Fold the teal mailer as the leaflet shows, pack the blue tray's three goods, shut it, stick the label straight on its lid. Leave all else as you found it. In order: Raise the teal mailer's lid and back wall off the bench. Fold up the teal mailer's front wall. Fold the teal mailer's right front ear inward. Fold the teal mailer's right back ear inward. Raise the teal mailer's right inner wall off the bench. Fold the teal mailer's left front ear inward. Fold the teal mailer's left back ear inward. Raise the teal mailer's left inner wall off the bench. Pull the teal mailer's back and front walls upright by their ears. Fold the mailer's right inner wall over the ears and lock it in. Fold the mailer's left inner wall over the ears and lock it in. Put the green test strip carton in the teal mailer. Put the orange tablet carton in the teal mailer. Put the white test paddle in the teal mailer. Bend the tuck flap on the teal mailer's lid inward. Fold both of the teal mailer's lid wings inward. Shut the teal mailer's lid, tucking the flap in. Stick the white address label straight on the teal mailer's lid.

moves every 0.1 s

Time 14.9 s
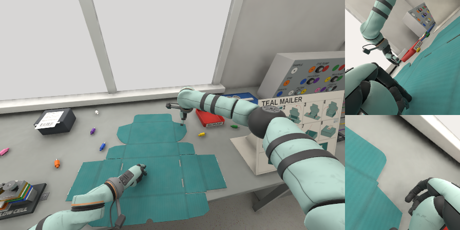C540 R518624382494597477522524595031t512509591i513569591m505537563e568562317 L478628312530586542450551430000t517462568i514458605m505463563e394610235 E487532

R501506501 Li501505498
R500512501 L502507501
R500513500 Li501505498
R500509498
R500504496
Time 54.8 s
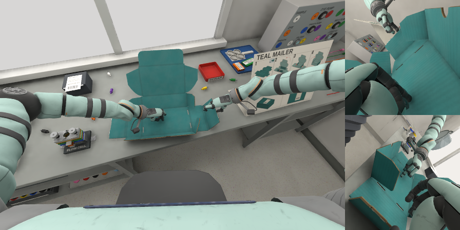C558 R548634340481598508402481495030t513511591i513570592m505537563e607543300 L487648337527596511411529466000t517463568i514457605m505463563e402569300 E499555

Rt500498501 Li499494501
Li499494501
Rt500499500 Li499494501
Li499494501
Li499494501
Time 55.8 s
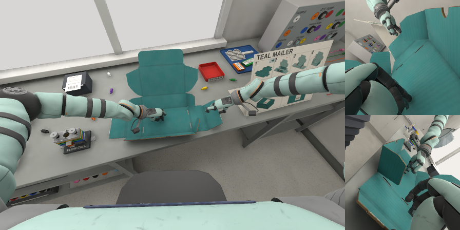C558 R552638340482598508402483495033t512507591i513570592m505537563e607544300 L487648336527596511411529466000t517463568i514458605m505463563e402569300 E499555

R513521502500500500500t500502500 Li499493501
R514520502 Li499493501
R515519501t500502500 Li499493501
R510517501 Li499493501
R502514501 Li499493501
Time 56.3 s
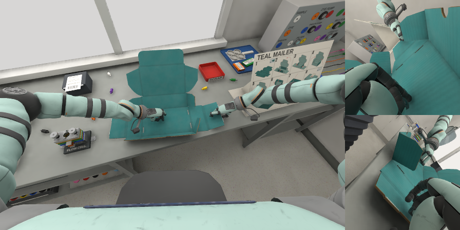C558 R558648340482598508402482495031t512510591i513570592m505537563e608553299 L488648336527596511411529466000t517463568i514457605m505463563e403569300 E499555

R495508500t500499500 Li499493501
R490502499 Li499493501
R488499499 Li499493501
R489498500 Li499493501
R493492501 Li499494501
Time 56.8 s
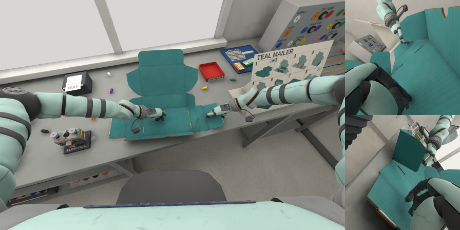C558 R553649340482598508402483495032t512509591i513570592m505537563e606555300 L488648336527596511411529466000t517463568i514457605m505463563e403569300 E499555

R496485501499500500500
R496481501499499499500
R493479501499499498500
R489476501499499497500 Li499493501
R485473500499499496500 Li499493501
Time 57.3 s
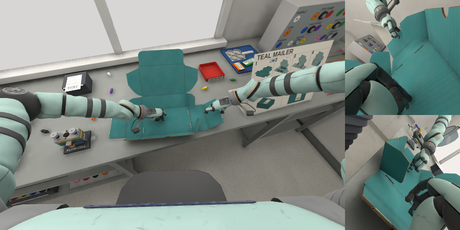C558 R550640340485599507401485494032t512508591i513570592m505537563e605545302 L488648336527596511411529466000t517463568i514457605m505463563e403569300 E499555

R481472500498499495500 Li499493501
R478472501498499495500 Li499493501
R475474501498499496500t500501500 Li499493501
R474477500498499498500 Li499493501
R472481500498499499500t500501500 Li499493501
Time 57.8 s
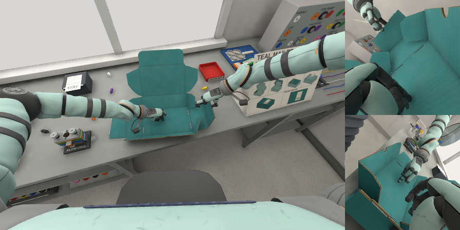C558 R538626340492600504401493493032t513508591i513570592m505537563e597531305 L488648336527596511411529466000t517463568i514457605m505463563e403569300 E499555

R471484500498498500500 Li499493501
R470487500498498502500 Li499493501
R470490500498498504500t500501499 Li499493501
R470493499498499505500 Li499494501
R470496499497499507500e487507507 Li499494501
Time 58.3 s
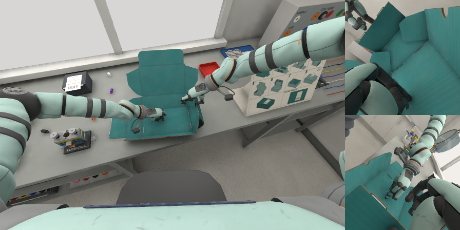C558 R520619339487599499401487490032t514509591i513570592m505537563e588528309 L488648336527596511411529466000t517463568i514457605m505463563e403569300 E499555

R470499499498499508500t499501500e490514507 Li499494501
R469501498499500509500e495520506 Li499494501
R472503498499500510500 Li499494501
R475505498499500512500t499500500 Li499494501
R478507498499500515500 Li499494501
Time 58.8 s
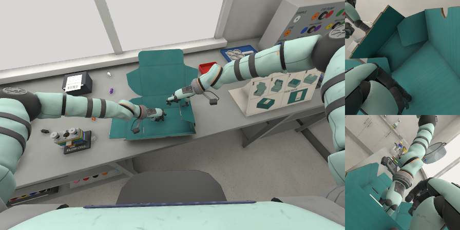C558 R505620338471596497405471490031t513510591i513570592m505537563e585539312 L488648336527596511411529466000t517463568i514457605m505463563e403569300 E499555

R482506498499500516500 Li499494501
R491504499499500511500 Li499494501
Rt500499500 Li499494501
Li499494501
Li499494501
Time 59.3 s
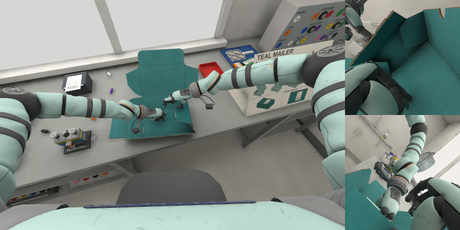C558 R500622337457590495410457490032t512509591i513570592m505537563e587550312 L488648336527596511411529466000t517463568i514457605m505463563e403569300 E499555

R500500501 Li499494501
R503499501500500499500 Li499494501
R518494503501500491500 Li499494501
R534489504502500483500t501499500 Li499494500
R543490505501500483500 Li499494500
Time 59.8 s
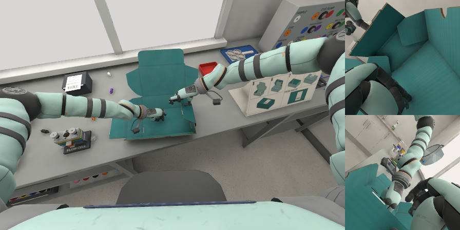C558 R510619338472596497405472490032t512509591i513570592m505537563e588540311 L488648336527596511411529466000t517463568i514457605m505463563e403569300 E499555

R545496505501500486500 Li499494500
R546502505501500488500 Li499495500
R547508506500500490500 Li499495500
R546514506500500490500 Li499495500
R543515505501500491500 Li499495500
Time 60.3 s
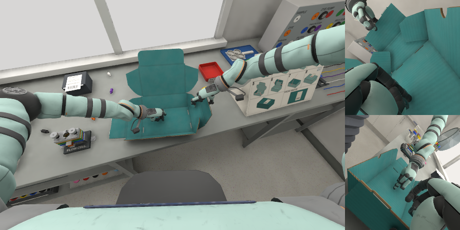C558 R533622340490599499401490490033t513508591i513570592m505537563e593530307 L488648336527596511411529466000t517463568i514457605m505463563e403569300 E499555

R531501504501500494500t500501500
R518483503
R508468501e509481489
R502462500e512481486 Li499494501
R500474501e507490492 Li499494501
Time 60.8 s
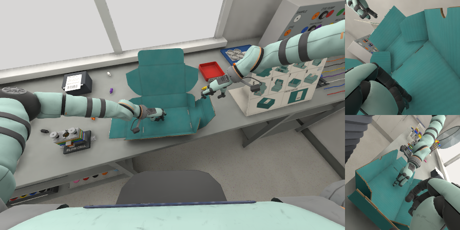C558 R543612341495600500401495490032t513509591i513570592m505537563e599522302 L488648336527596511411529466000t517463568i514457605m505463563e403569300 E499555

R500490501 Li499494501
Li499495500
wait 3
Rt500499501i500500501
Rt501496506i500505507m499500509
Rt503490511i502512512m498512529 Li499494501
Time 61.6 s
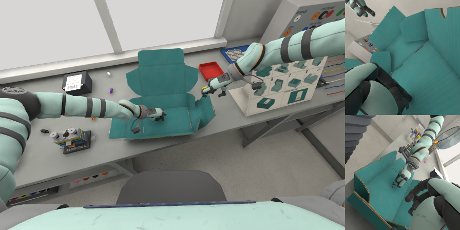C558 R543610341495600500401495490033t513508592i513571594m505536564e599522301 L488648336527596511411529466000t517463568i514457605m505463563e403569300 E499555

Rt501485511i504515511m498531540 Li499494501
Rt499484507i504512506m499549533 Li499494501
Rt500489502i504505502m500539516 Li499494501
Rt498495500i502503500m500527503 Li499494501
Rm500512500 Li499494501
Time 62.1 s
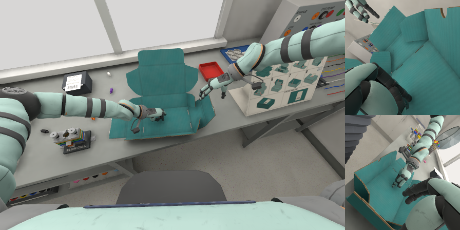C558 R543610341495600500401495490081t514490603i517588605m504583606e599522301 L488648336527596511411529466000t517463568i514457605m505463563e403569300 E499555

Rm500507500 Li499495501
hold
R493498502499506499500t500510501i500495501m500493499
R480496505499517498500t500515501i500489501m500488499
R470495507500524497500t500515501i500488501m500489500
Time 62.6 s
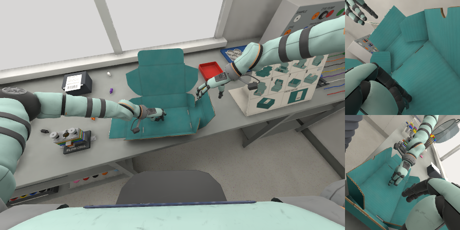C558 R540610342496600499400496497079t513494604i517586605m503586605e597520302 L488648336527596511411529466000t517463568i514458605m505463563e403569300 E499555

R465497507500526497500t500512500i500488500m500488500 Li499494501
R462503507500526498500t500511500i500489500m500488500 Li499494501
R459513506500524499500t500506500i500489500m500489500 Li499494501
R456521506500522499500t500505500i500495500m500495500 L500497500i499494501
R456525505500520500500t500499500i500499500m500499500 L499472500i499495500
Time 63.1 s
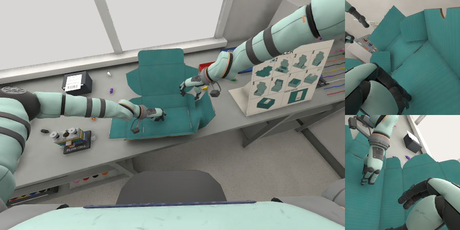C558 R517614346500600499412501547043t513511605i517567605m503567605e576515309 L487647336526596511410528466000t517463568i514456606m505463563e403568299 E499555

R462530503501516500500t501510499i500495500m500498500 L495451497499498501500i500497500
R471537500501512500500t500501500i500498500 L484448488499494500500i500503499
R482544498501507500500t500508499i500494499m500496499 L471460480498490500500i501504499
R492548497501503501500t500497500i500501500m500499500 L457478474497485500500
R499543498 L450489472496482499500
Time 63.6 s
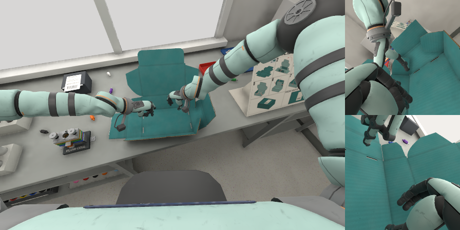C558 R504636346500600499422501563034t513517604i517563605m503565605e562533315 L475627328523596512417526452000t517463568i515460605m505463563e385559285 E499555

R501531499 L448493472496481499500
R501520499501500500500 L448494472496481500500
R501513498 L448494471496482500500e475481446
R501509499 L460495477497486500500e485480461
R501506499 L482497488498493500500
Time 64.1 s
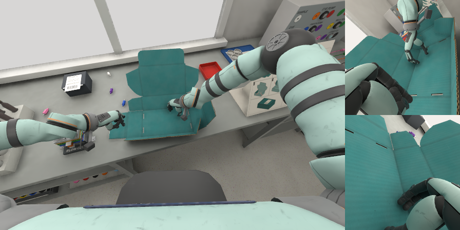C558 R504647347500600500422500563039t513513604i517565605m503565605e563544316 L448623315520597513437523426000t517463568i515460605m505463563e369553257 E499555

R502507499
R502509499m500501500
R502509499i501501500
hold
Rt500500501
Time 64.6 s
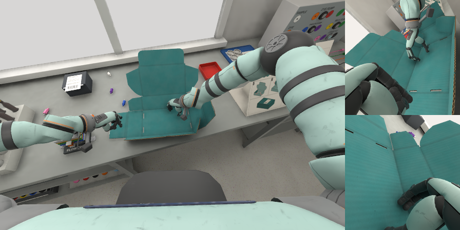C558 R504647348500600500422500563040t513513604i517565605m504565605e563545317 L447623315520597512438522424000t517463568i515460605m505463563e368553257 E499555

Rm500501501
hold
hold
Ri501502501m500502501
L502499502
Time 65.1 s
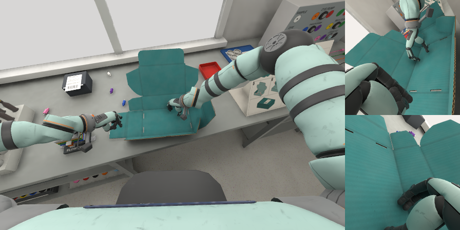C558 R504647348500600500423500563039t513513605i518565605m504565605e562544317 L447623315520597512438522424000t517463568i515460605m505463563e369553257 E499555

hold
Rt499500500
Rm499502501
hold
Ri501503501
Lt500500505i499494502
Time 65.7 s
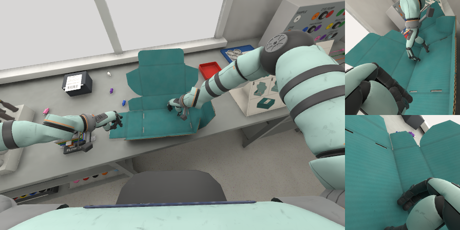C558 R504647348500600500422500563039t513513604i518565605m503565605e563545317 L447623315520597512438522424000t517463568i515459605m505463563e369553257 E499555

Rm500503501 Lt499506522i498479503
Lt497525535i498463502
L501499501t496541531i499461499
Ri501504500 Lt497543516i500470497
Rt498500501 Lt498528503i500481496
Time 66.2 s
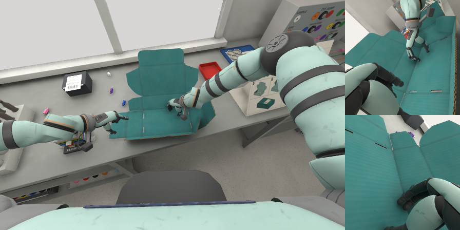C558 R504647348500600501423499563039t513513604i518565606m503566605e563545317 L447623315520597512438522424048t513501605i513419606m505463563e368553257 E499555

Lt499513499
Lt500506499
Rt498499500 Lt500503499
R502510499
Lt500498501i500502501
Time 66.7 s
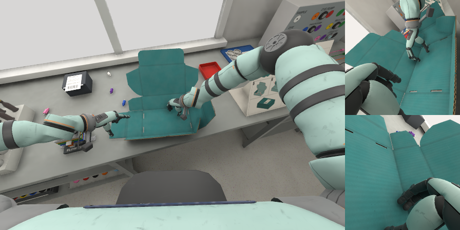C558 R504647348500600500423500563040t513513605i518566605m503565605e562544317 L447623315520597512438522424060t513510603i513412604m505463563e369553257 E499555

R502509499t498499500 L502504500499500501500t500493501i500508500
R502508499m500503501 L502509500499499502500t500490498i500512494
Ri500502500 L502511499t500487493i500512490
L501511498t500488487i500510487
L501513497t500490494i500502500
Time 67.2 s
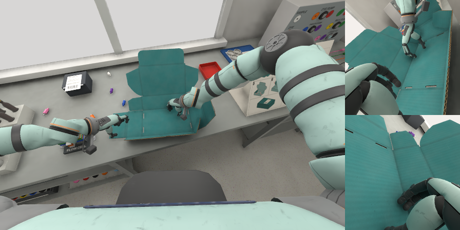C558 R504647348500600500423500563040t513513605i518566605m503565605e562545317 L447629314519598512439521424035t513494596i513429594m505463563e369557258 E499555

L501515496t500486497i501512498m500500498
L502516495t500499497i500501497m501500500
Rt498499500i499502500 L502517494t500497499i501504498m500500499
L501517495t500489497i501510497m500500498
Ri499502501m500504501 L502517495t499503498i499497498m500500501
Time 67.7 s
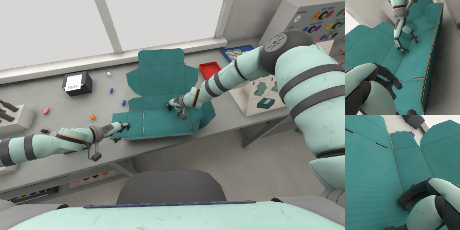C558 R504647348500600500422500563040t513513604i518566605m503565605e562545317 L447639311519598512439521424020t513484594i514438594m505463561e370566255 E499555

L504516495t500499500i500502498m500501500
Rm501504501 L507513495t500509498i499491498m500500502
Ri500502500 L514508498
L520502501
L515499502i500498500
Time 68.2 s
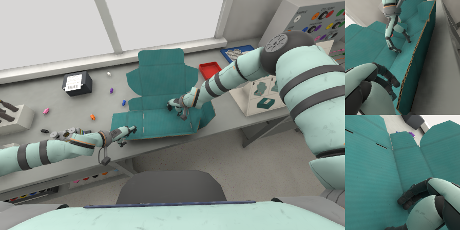C558 R504647348500600500422500563041t513513604i518566605m504567605e563545317 L454644310519598512439521424032t513491591i513430591m505463563e372575256 E499555

Ri500501500m500502501
hold
hold
Rm500501501 L505499503499496501500
L508498506499494501500
Ri500501501 L506493512500498500500
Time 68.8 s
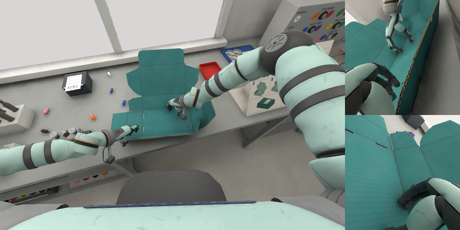C558 R504647348500600500422500563041t513513604i518566605m504567605e563545317 L456644311517598512442520421032t513491591i513430592m505463563e374578257 E499555

L504489517500504500500
L506488520499509501500
Rm500501501 L511488522497513501500
L517489520496516501500
Rt498500500 L522489516497518502500
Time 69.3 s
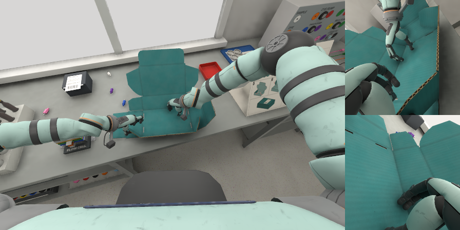C558 R504647348499600501422499563041t513512604i518565606m504566605e563545317 L461638321518598505428517432033t513492591i513430592m505463563e378567273 E499555

L526491511498518501500t500499500
L529493506498518500500
R503508498t499501500i500502500m499501501 L530495501499518500500t500499500
L530498496499518501500
L526501492499516501500t500499499
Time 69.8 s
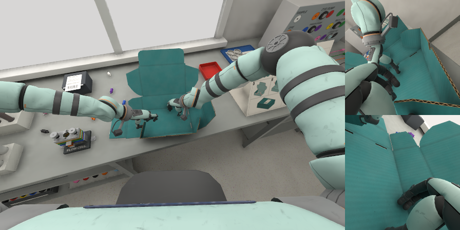C558 R504647347499600501422499563041t512513604i517566606m503566605e563545317 L476636322518598496409515461032t513491591i513430592m505463563e394550296 E499555

L520503491499514501500
Ri501502500 L514502492499510501500
Rm500500501 L506500495500506500500
L493496502500504498500e507486503
Rt499501501 L479492509501502496500e504478500
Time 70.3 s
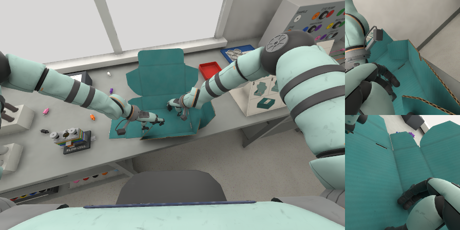C558 R503647347500600501422499563041t513513604i518566605m504567605e563545317 L480636320517598494404515477031t513490591i513430592m505463563e407540305 E499555

Ri500501500m499499501 L467493508501502495500e493482494
L462496506503502494500e479494487
Ri500499500 L466497513511501493500t500501500e469508481
L472496525520501493500e465518477
Rm500498501 L475496530524501494500e469521477
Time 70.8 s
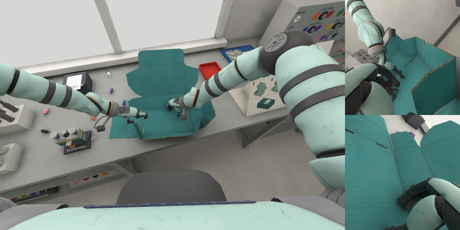C558 R504647347500600500422500563041t512513605i518567605m503566605e563544317 L462634328529595510406530484032t513491591i513430592m505463563e395540297 E499555

L476496531525501494500
Rt500501500 L477496532526501494500
Ri499499500 L477498531525501493500
Rt500501499m500498500 L478503534523500494500
L482511536519500495500
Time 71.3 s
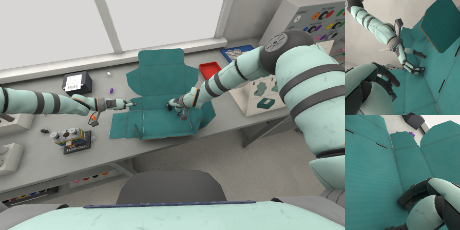C558 R504647347500600500422500563041t512513605i518566605m503566605e563544317 L449633347540577550411545504032t512491591i513430592m505463563e386553289 E499555

L491522537511500497500
L500528534
L512519521
Rt500502500 L521505507500499501500e512505508
L519493495498497504500e499488503
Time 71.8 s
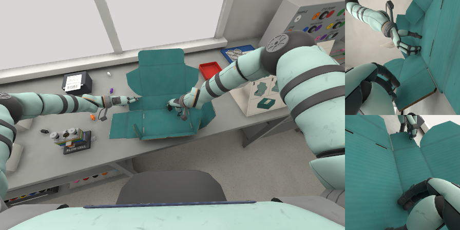C558 R504647347499600501422499563041t512512604i518565605m503566605e563545317 L450642361542570557412546508032t512491591i513430592m505463563e396567295 E499555

Rt500503500i501500500 L515487488495495507500
L514486484493494509500
L517488482491494510500
L521489485490495510500
L525489490491497510500
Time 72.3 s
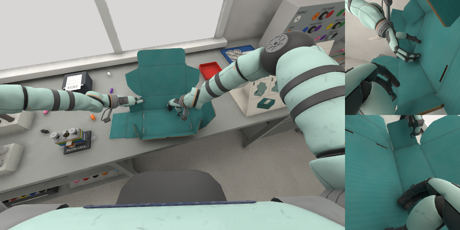C558 R504647347500600501422499563041t513512604i518566605m504566605e563545317 L458637353524583550405531494032t512491591i513430592m505463563e391555293 E499555

Rt500503501 L528491495491498510500
L529494499490498509500
Ri500500501 L528498504490498507500
Rt500503500i499500500 L527501508491498506500t501499500
Rt500503500 L523504509493498505500
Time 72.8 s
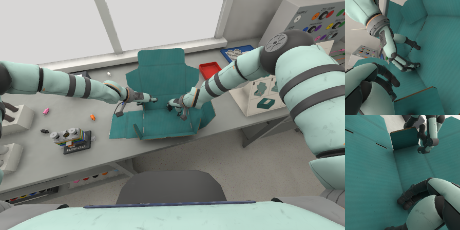C558 R504647347500600500422500563041t513513605i518566606m503566605e563545317 L472635353509593535402515486032t513491591i513430592m505463563e405547304 E499555

L518506510495498504500
L513504508497499502500
Rm500497500 L506501504
Ri500499500 L493496494502503500500
L481490486506505498500t499500500
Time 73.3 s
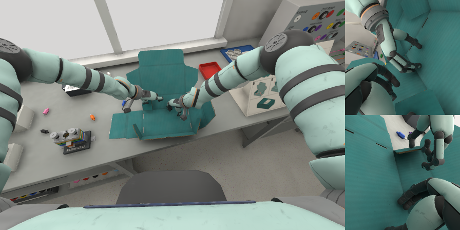C558 R503647347500600500422500563041t513513605i518566605m503566605e562544317 L477637355506595531402511484032t513491591i513430592m505463563e412544308 E499555

L469490484509505497500
L461495486508505496500
Rm500496501 L457498490498504497500
L454499494487502500500
L452498497481502501500e520470509
